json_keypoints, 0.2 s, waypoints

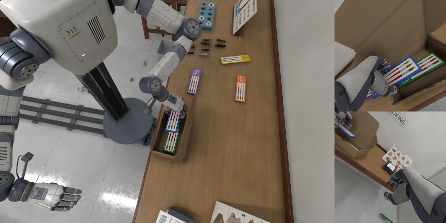R 390 -456 973, 30 16 -94, 84 43 34, 21, tips 15 29 124, 21 64 126, 4 64 126, -13 65 122, -27 67 109. L 485 56 914, 1 1 -100, -93 -38 -1, 50, tips 15 -15 124, 21 -80 125, 4 -80 125, -12 -80 121, -27 -76 109. Base. Camera 682 -225 1676, -28 32 -90, 79 61 -3
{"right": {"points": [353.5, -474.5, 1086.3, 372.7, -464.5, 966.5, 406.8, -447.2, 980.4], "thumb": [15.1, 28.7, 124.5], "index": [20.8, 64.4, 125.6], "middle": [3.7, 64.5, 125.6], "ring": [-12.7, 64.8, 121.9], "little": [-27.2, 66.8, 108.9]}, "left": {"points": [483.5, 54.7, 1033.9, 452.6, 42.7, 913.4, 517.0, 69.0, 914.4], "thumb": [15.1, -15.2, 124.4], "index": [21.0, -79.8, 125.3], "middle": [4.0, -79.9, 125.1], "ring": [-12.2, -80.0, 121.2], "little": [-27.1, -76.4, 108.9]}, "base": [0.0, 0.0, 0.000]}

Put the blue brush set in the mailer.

{"right": {"points": [353.3, -474.7, 1086.3, 372.6, -464.5, 966.6, 406.6, -447.3, 980.5], "index": [20.8, 64.0, 125.6], "middle": [3.8, 64.6, 125.6], "ring": [-12.0, 64.2, 121.9], "little": [-27.3, 66.9, 108.9]}, "left": {"points": [507.3, 3.0, 1027.4, 483.6, -6.4, 907.0, 534.2, 14.2, 907.9], "thumb": [14.7, -29.3, 122.5], "index": [20.9, -71.8, 124.6], "middle": [4.1, -75.0, 124.3], "ring": [-11.9, -78.0, 120.9], "little": [-27.1, -76.2, 108.9]}}
